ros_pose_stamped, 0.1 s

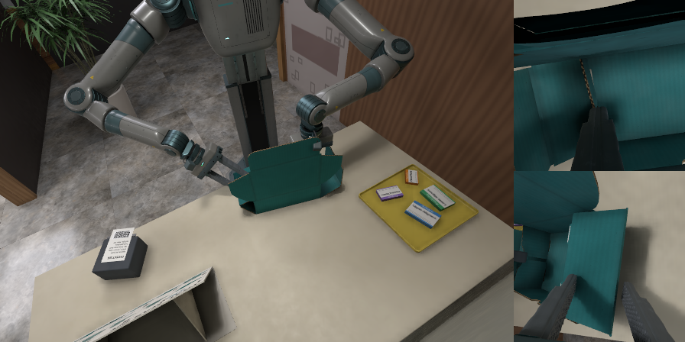R 523 -146 79, 25 66 -70, 0 -73 -69, 60. L 549 109 76, 0 0 -100, 1 -100 0, 0. Base. Camera 1138 -107 790, -67 3 -74, 20 97 -14
right_pose: {position: {x: 0.5227, y: -0.1459, z: 0.0791}, orientation: {x: -0.922, y: 0.046, z: -0.120, w: 0.366}}
right_gripper: {position: 0.0599}
left_pose: {position: {x: 0.5490, y: 0.1089, z: 0.0764}, orientation: {x: 1.000, y: 0.003, z: 0.001, w: 0.000}}
left_gripper: {position: 0.0000}
base: {forward: 0.0000, left: 0.0000, turn_left: 0.000}

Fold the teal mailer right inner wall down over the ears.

right_pose: {position: {x: 0.5234, y: -0.1239, z: 0.0830}, orientation: {x: -0.937, y: 0.041, z: -0.121, w: 0.324}}
left_pose: {position: {x: 0.5488, y: 0.1101, z: 0.0688}, orientation: {x: 1.000, y: 0.003, z: 0.000, w: 0.001}}
